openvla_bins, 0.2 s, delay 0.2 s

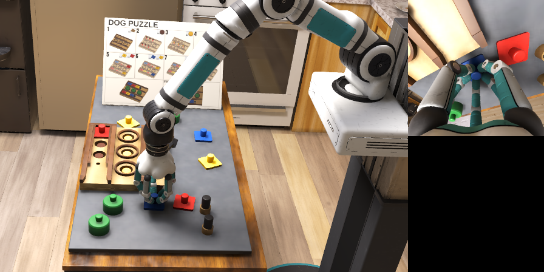R -135 161 1551, -9 83 55, 20 55 -81, 20, tips 0 -17 146, 18 -6 147, 11 15 147, -10 14 147, -16 -5 147. Base. Camera 1033, 9 -84 -54

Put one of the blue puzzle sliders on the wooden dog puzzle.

129 122 126 128 128 128 3 128 136 125 121 130 123 124 123 122 135 120 122 136 131 122 128 128 128
